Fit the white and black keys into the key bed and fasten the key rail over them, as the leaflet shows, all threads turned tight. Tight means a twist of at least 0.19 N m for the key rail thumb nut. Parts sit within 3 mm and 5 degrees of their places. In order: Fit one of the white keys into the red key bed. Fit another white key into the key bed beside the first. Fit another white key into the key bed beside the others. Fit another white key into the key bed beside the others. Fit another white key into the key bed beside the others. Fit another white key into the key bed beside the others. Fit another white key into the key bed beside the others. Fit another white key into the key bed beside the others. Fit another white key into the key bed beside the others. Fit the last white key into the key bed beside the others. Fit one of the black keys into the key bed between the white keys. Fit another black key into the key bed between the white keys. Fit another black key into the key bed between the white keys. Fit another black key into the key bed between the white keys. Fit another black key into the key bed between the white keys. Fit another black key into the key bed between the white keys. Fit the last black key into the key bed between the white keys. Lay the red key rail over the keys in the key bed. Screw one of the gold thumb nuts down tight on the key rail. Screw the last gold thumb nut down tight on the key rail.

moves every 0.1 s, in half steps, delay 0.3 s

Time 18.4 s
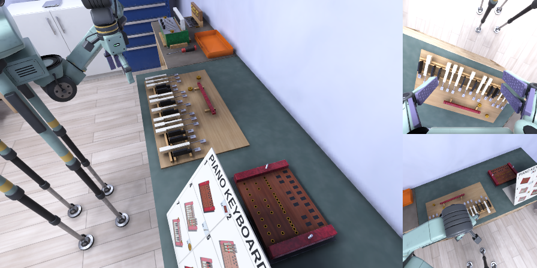C546 R427595417500600500439500579120e402574494

hold
E510500
E535500
E569500
E599501
E614501
E610501
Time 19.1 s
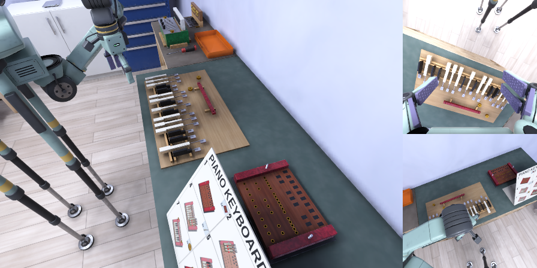C546 R427595417500600500439500579120e402574494

E587500
E553500
hold
hold
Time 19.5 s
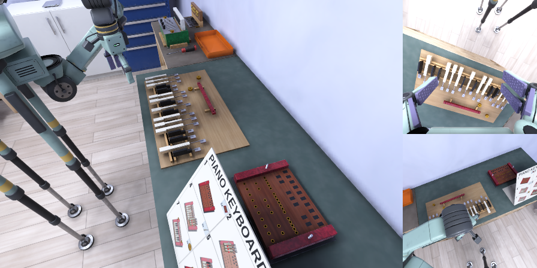C546 R427595417500600500439500579120e402574494

hold
hold
hold
hold
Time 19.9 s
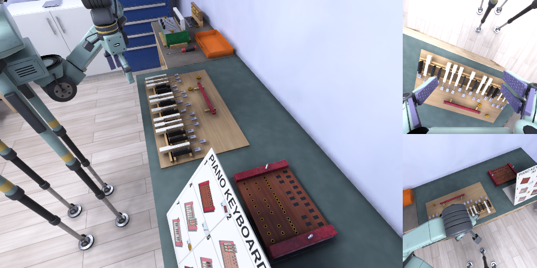C546 R427595417500600500439500579120e402574494

R502508517500496500460
R502516537500490500460
R504528564500468500460
R508536582500442500460
R509540590500420500460
R508542594500404500460
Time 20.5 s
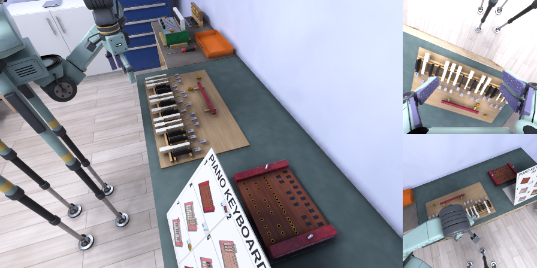C546 R427597420500600500437500578115e400576497

R508540594500400500460
R508540594500398500460
R508540592500400500460
R507540593502398501460
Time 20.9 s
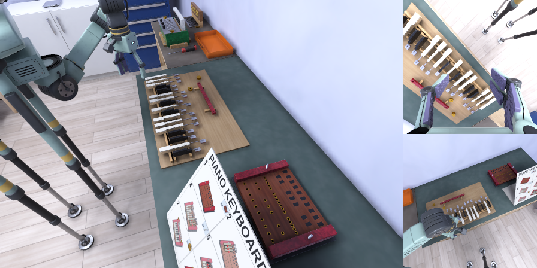C546 R429605438500600500406500535081e386578510

R508540592502400501466
R510540593500398500500e442514524
R508542594501398498500e449518521
R508542594501398498500e449514517
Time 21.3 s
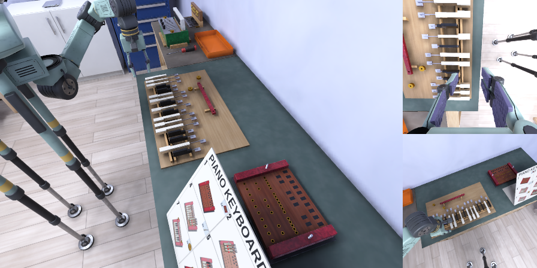C546 R431613458500600500407500463044e368577518

R508540592503400500500e461520515
R508538592500402500500e465518513
R508540592500412500500e466510509
R507540586501428498500
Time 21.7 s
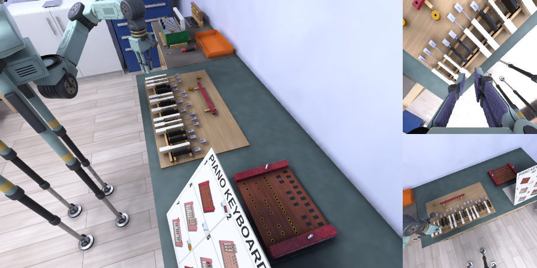C546 R433622477500600500456500410019e356579522

R506540568503452500500
R506538545503478500500
R503532522500494500500
R502524511
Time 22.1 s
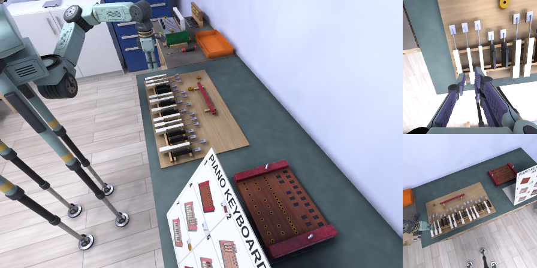C546 R434630496500600499518499402019e349582524

R500516503
R500510500
R500506500
R500504500
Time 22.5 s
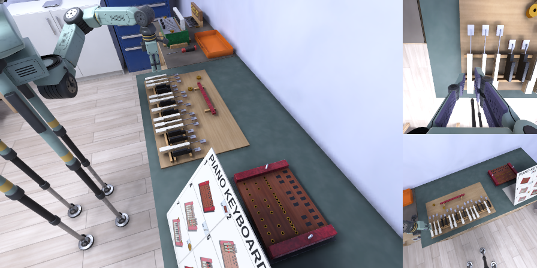C546 R435637503500600499528499404019e348585525

hold
hold
R500500500
hold
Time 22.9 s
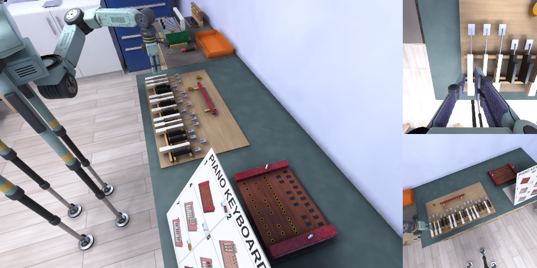C546 R435639503500600500528500404019e348586526

R500502500
R498510499
R498520499
R498526499
R498526499
R498522499
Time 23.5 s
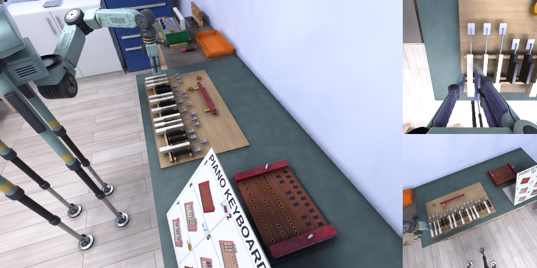C546 R435640503500600500528500404019e348586526

R500516500501498498500
hold
R500502500500500500500
R500500500
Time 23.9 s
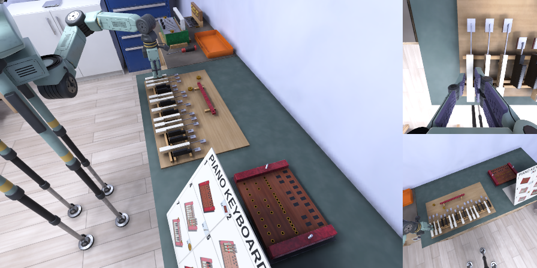C546 R435645502500600500528500404019e348588526

hold
R500500500500500500481
hold
hold
hold
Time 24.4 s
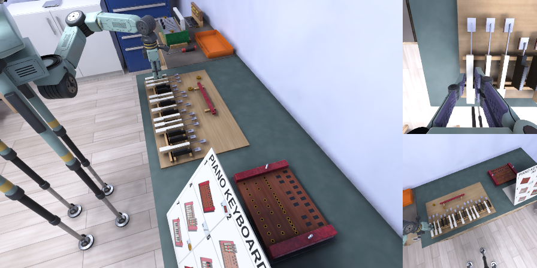C546 R435646502500600500528500404019e348588527

hold
hold
hold
hold
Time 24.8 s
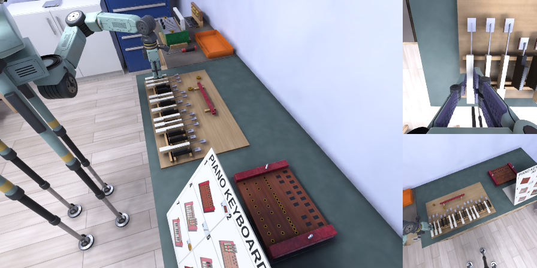C546 R435646502500600500528500404014e348588527

R500496500
R500480500
R500460500
R500442500
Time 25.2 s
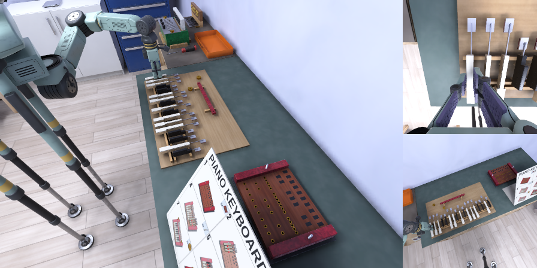C546 R435646502500600500528500404013e347588527

R500434500
R500444500
R500462500
R501482498
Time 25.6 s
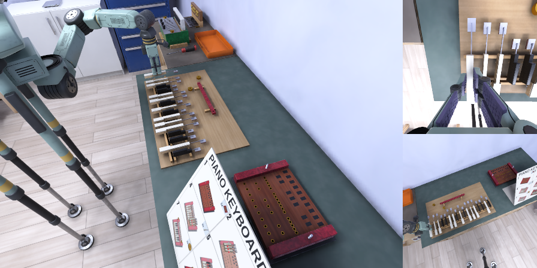C546 R435639502500600500528500404013e347585525

R501494498
hold
hold
B500499499
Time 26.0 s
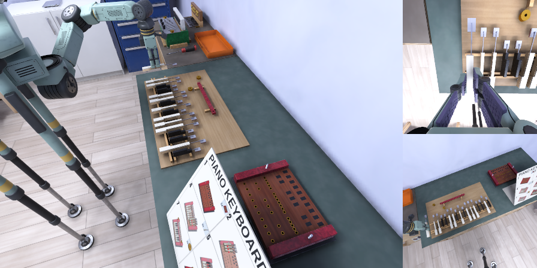C546 R435630502500600500528500404013e348581524

B501496497
R500500500 B501491494
B502485491
B502480488
B503476485
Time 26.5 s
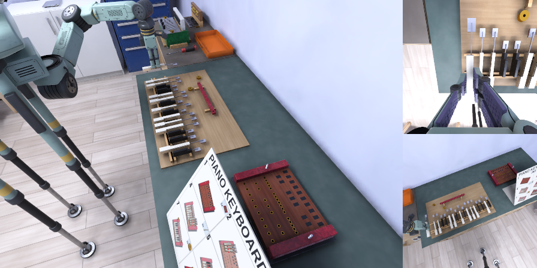C546 R435630501500600500528500404013e349581523

B503472482
B503468479
B503464477
B504461475
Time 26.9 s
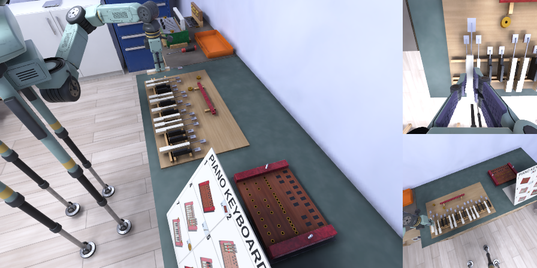C546 R444630491500600500525500403013e358581516

B504459475
B504457473
B504456472
B505455471
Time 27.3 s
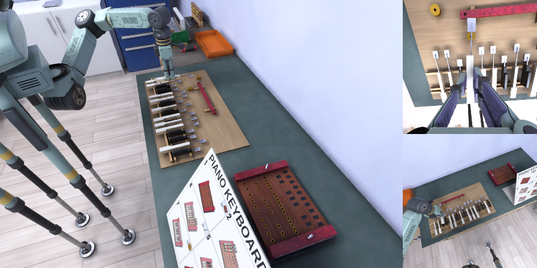C546 R459630471500600500518500402013e374581501

B505454471
B504455472
B504456472
B504457472
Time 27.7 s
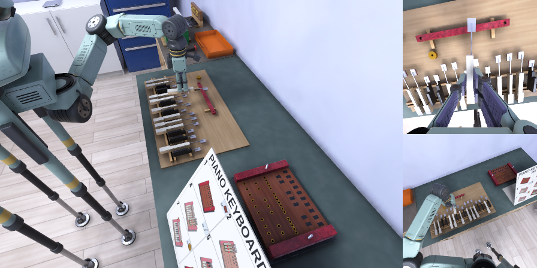C546 R476630444500600500510500401013e394581481

B504460474
B504462475
B504466478
B503469480
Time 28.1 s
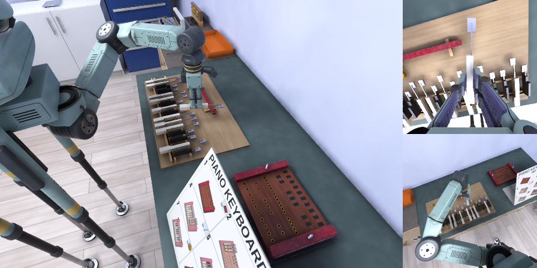C546 R490630416500600500502500400013e412581459

B503472483
B503476485
B502481488
B501487491
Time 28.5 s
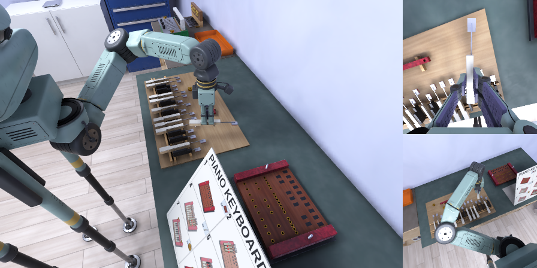C546 R501630392500600500496500400013e425581441

B501492495
hold
hold
hold
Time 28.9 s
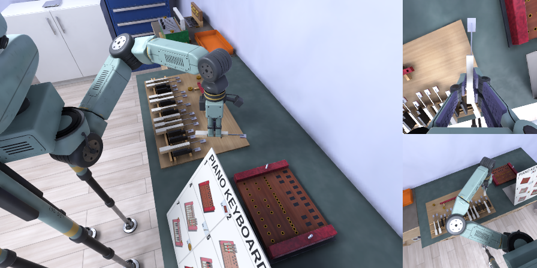C546 R506630379500600500492500400013e432581430

hold
hold
R514500487500498500500
R529500471500494500500e544514486
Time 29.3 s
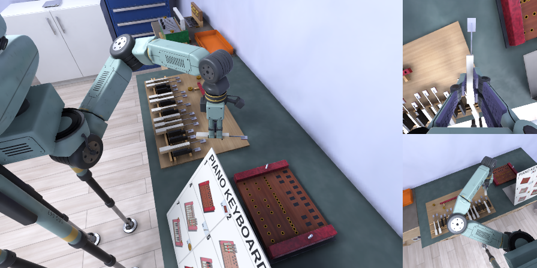C546 R506630378500600500492500400013e433581429

R550500448500486500500e573520471
R566502430500478500500e584510454
R577500422502474501500
R580498419501470498500
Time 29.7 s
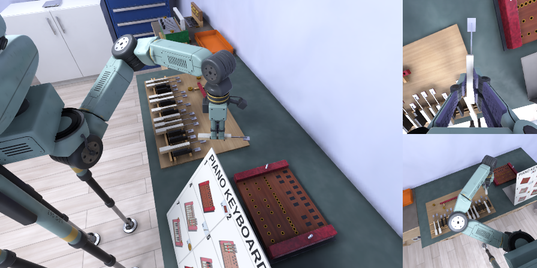C546 R509630375500600500494500400013e436582428

R577498420501470498500
R574500424501472498500
R563502435501478498500
R547506451499486496500
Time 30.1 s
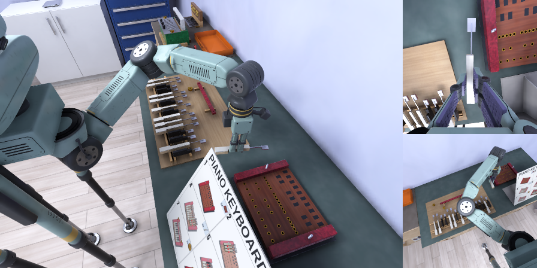C546 R524630360499600500511500401013e454582415

R529508471
R518512482
R509512490500500500500
R503510497
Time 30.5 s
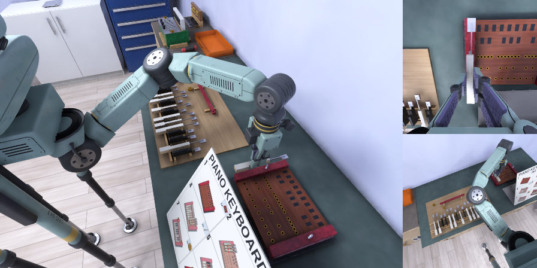C546 R537631346499600500527501404013e467582401

R502506501
R500504500
R500502500
hold
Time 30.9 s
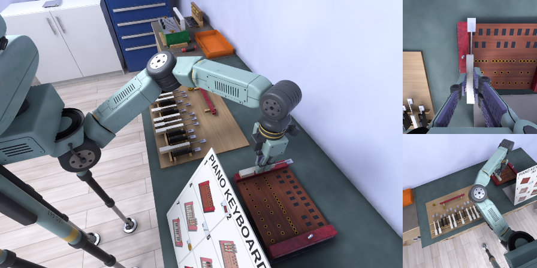C546 R539633344500600500528500404013e469583399

hold
R500500500
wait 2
R499510498
R499520496
R498526493500498500500
